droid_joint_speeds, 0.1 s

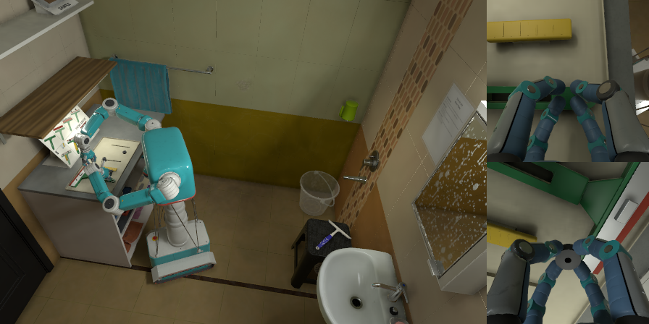R joints 97 66 -97 101 -78 72 -77, 478 -296 62, 0 0 -100, 61 -79 0, 20, tips 0 -16 123, 16 0 123, 0 17 122, -17 0 123. L joints 73 6 -55 76 -93 76 -89, 377 -172 49, -27 -50 -82, -90 -16 40, 12, tips 0 13 123, 13 0 123, 0 -13 123, -13 0 123. Torso joints 386. Base. Camera 134 1413 1541, -30 -67 -68, -94 34 7

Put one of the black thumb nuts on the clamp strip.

[-0.05, -0.50, 0.12, -0.66, 0.07, 0.12, -0.74, 0.96, 0.000, 0.000, 0.000, 0.000, 0.000, 0.000, 0.000, 0.000, 0.000, 0.000, 0.000, 0.000, 0.00, 0.00, 0.00, 0.00, 0.00, 0.00, 0.00, 0.90, 0.000, 0.000, 0.000, 0.000, 0.000, 0.000, 0.000, 0.000, 0.000, 0.000, 0.000, 0.000, 0.000, 0.000, 0.000, 0.00]
